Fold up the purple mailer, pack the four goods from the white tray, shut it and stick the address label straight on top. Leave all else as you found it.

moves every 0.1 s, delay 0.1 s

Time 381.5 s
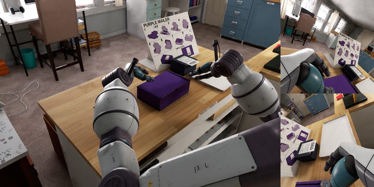C535 R568634488431556547572541556024t521535653i530579655m506580655e665664405 L508630472576551540546500411031t522468653i530417655m506416654e491614314

R512501513494507510500t500502500i500500499m500499500e513497516 L492487491501510510500
R512501514493507510500t500502500i500501500e510497512 L493487491501510510500
R512502516492508511500e502499502 L493488491501511511500
R513500518492509513500e494501493 L493487491502513512500i500499500
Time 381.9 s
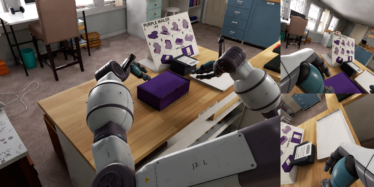C535 R572635494429549550570556544022t521536653i530579654m506579655e668663409 L504625468573561530533508406029t522467653i530418655m506417654e488609315

R514502518491510514500e489503488 L494489493502513512500
R515503518491510513500e487503488 L495491495501513513500
R515501518491510513500e485502490 L497491497501514513500
R514501518491510514500e484501491 L499493498501514513500
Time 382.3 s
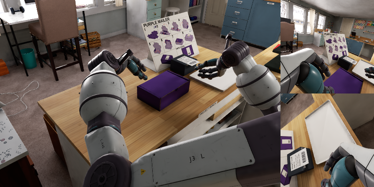C535 R578635502427542554561574526022t521536653i530579655m506579655e663664404 L501620465565574519512514402030t521468653i530417655m506417654e486604320

R514502519491510514500e484501492 L499496498501513513500
R514502519492510513500e483500494 L499495498502513513500
R514502518492510513500e482499495 L500494499502513512500
R514502517491510513500e481499496 L500496499501513512500
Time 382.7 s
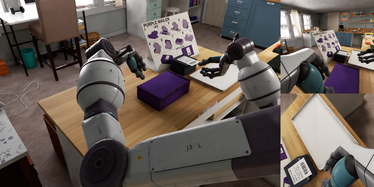C535 R583635509427535558549587509022t521536653i530579655m506579655e658664402 L501619464554583510492517402030t521468653i530417655m506417654e484601324

R514501518491510513500e481497499 L500496499501513513500
R514502518491510513500e493498507 L500496499501513513500
R514502518491511513500e502499511 L501496499502513513500
R513501517492510512500e497498508 L501497499502513513500
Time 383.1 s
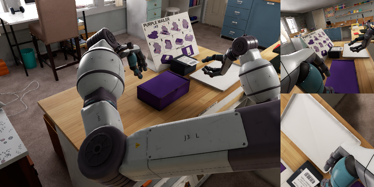C535 R590636518430528566528595489022t521536653i530579655m506579655e652664403 L500618463537593502468515407030t521468653i530417655m506417654e483595330

R507499510496505508500 L501495499501513513500
L500496498501513513500
L501498497501513513500
L501496498502513513500
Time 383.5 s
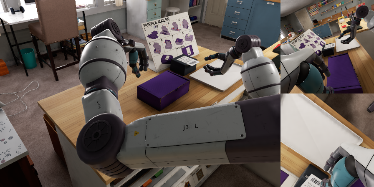C535 R593636522432525569518597482022t521536653i530579655m506579655e651663404 L500617462518598499448509415030t521468653i530417655m506417654e482591334

L501495498502513513500
L501497498501512511500
L501499499500507507500
L500500500
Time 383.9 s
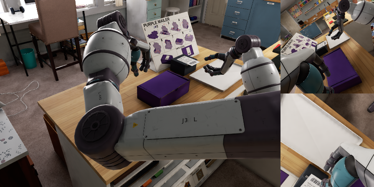C535 R593636522432525569518597482022t521536653i530579655m506579655e651663404 L499615461501600500432501426030t521468653i530417655m506417654e481588337

R500500500
hold
hold
hold
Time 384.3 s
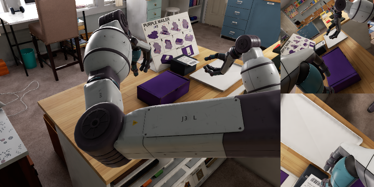C535 R593636522432525569518597482022t521536653i530579655m506579655e651663404 L499615461500600500432500427030t521468653i530417655m506417654e481587337

R501500500 L500499500
R501499500 L501499500
hold
hold
R499501502
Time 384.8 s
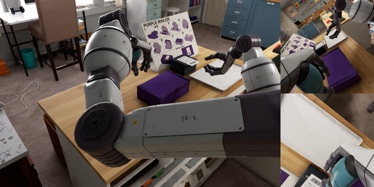C535 R593635522432525569518597482022t521536653i530579655m506579655e651663404 L499615461500600500432500427030t521468653i530417655m506417654e481587337

R492506508499501500500
R484511516499502500500
R480514520500502500500e490497509
R480513519e491497509
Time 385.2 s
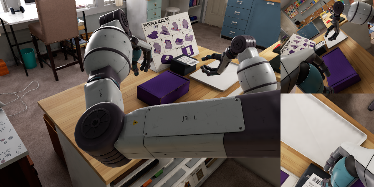C535 R589639526433526570517597481022t521536653i530579655m506579655e648662405 L500615461500600500432500427030t521468653i530417655m506417654e481587337

R483510517500501499500e491496509
R486504515e491495510
R488501513500501500500e492496510
R490501511t500502500i500498500m500498500
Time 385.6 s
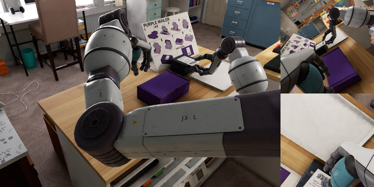C535 R581642534434526571518597481022t521536653i530579655m506579655e643660411 L499615461500600500432500427030t521468653i530417655m506417654e481587337

R493500507t500505500i500495500m500495500
R498502502i500495500m500495500 L499499500
R501504498t500505500i500495500m500495500
R501503498t500504500i500495500m500495500
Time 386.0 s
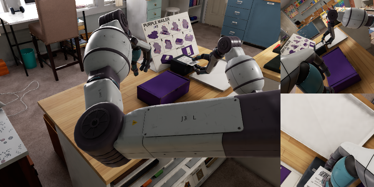C535 R579643536434526571518597481012t522541653i530574655m506573655e642660412 L499615461500600500432500427030t521468653i530417655m506417654e481588337

R501502499t500504500i500495500m500495500
R501503500t500504500i500494500m500494500
R501501500t500505500i500494500m500494500
R500499499t500502499i500498499m500499499
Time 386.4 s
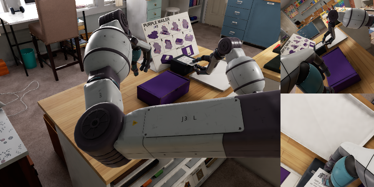C535 R580644536434526571517597481001t521545654i530567655m506566655e643660411 L499615461500600500432500427030t521468653i530417655m506417654e481588337

R500499500t501509496i500495497m500499498
Rt502517493i499491495m500497497
Rt502522491i499487494m500494497
hold
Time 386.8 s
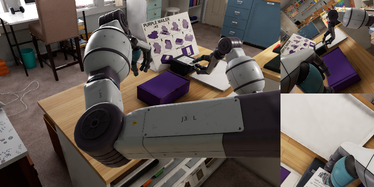C535 R579643536434526571517597481000t522549652i529564653m506565653e642660411 L499615461500600500432500427030t521468653i530417655m506417654e481587337

hold
R499492501
R497484503
R496480504t503519493e495494514
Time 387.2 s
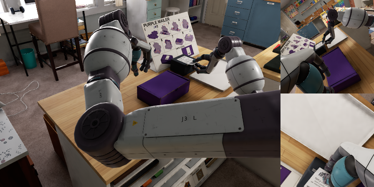C535 R579640536435526571518596481000t521549652i529565653m506565653e641659413 L499615461500600500432500427030t521468653i530417655m506417654e481588337

R494479506
R495481505
R496481505
R496480505
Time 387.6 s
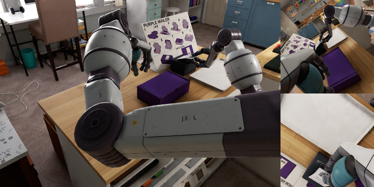C535 R577633538435526571518597481000t521549652i529564653m506565653e639657417 L499615461500600500432500427030t521468653i530417655m506417654e481587337

R496481504
R496481504e494493514
R496479504e495493515
R497474503e492491516
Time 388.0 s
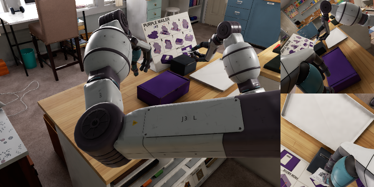C535 R576624540434526571518597481000t521549652i529564653m506565653e635654423 L499615461500600500432500427030t521468653i530417655m506417654e481587337

R497472500e490490515
R492476489e490493506
R487484476499499499500e489498495
R482493466t502519493m501494497e489503484
